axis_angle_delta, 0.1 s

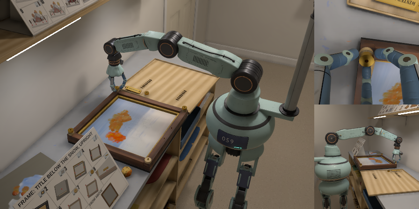R -52 -698 78, 0 2 -100, 40 92 2, 33, tips 0 -24 146, 21 12 146, -21 12 147. Base. Camera 1312 150 1110, -74 -32 -59, -41 91 1

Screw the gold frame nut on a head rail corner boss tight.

position: 0.0 0.0 0.0; rotation: -0.01 0.00 1.00 2.4; gripper: 3.3; thumb: 0.0 0.0 0.0; index: 0.0 -0.1 0.0; middle: 0.0 0.0 0.0
base: 0.0 0.0 0.0
